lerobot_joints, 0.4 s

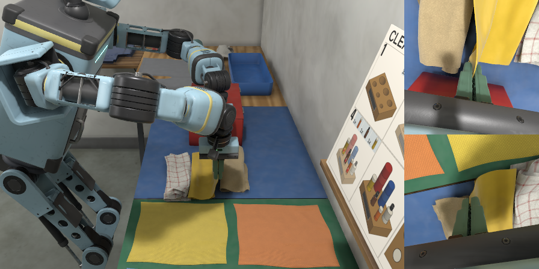R joints 126 39 -124 97 -80 60 -38, 516 -218 85, 0 8 -100, -100 -1 0, 2. L joints 104 13 -94 81 -98 82 -23, 517 24 77, -1 -1 -100, -100 3 1, 2. Torso joints 433. Base. Camera 473 -1208 769, 0 87 -48, 100 0 0
{"right_j1.pos": 125.5, "right_j2.pos": 38.5, "right_j3.pos": -123.6, "right_j4.pos": 96.9, "right_j5.pos": -80.2, "right_j6.pos": 59.5, "right_j7.pos": -38.3, "right_grip.pos": 2, "left_j1.pos": 104.1, "left_j2.pos": 13.3, "left_j3.pos": -94.2, "left_j4.pos": 81.3, "left_j5.pos": -97.7, "left_j6.pos": 81.9, "left_j7.pos": -22.6, "left_grip.pos": 2, "t1.pos": 433.1, "forward.pos": 0.0, "left.pos": 0.0, "turn_left.pos": 0.0}

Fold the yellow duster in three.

{"right_j1.pos": 124.5, "right_j2.pos": 37.9, "right_j3.pos": -123.5, "right_j4.pos": 95.4, "right_j5.pos": -80.3, "right_j6.pos": 59.1, "right_j7.pos": -39.0, "right_grip.pos": 0, "left_j1.pos": 103.6, "left_j2.pos": 12.5, "left_j3.pos": -94.4, "left_j4.pos": 79.2, "left_j5.pos": -97.9, "left_j6.pos": 81.4, "left_j7.pos": -24.0, "left_grip.pos": 0, "t1.pos": 433.1, "forward.pos": 0.1, "left.pos": 0.1, "turn_left.pos": 0.0}
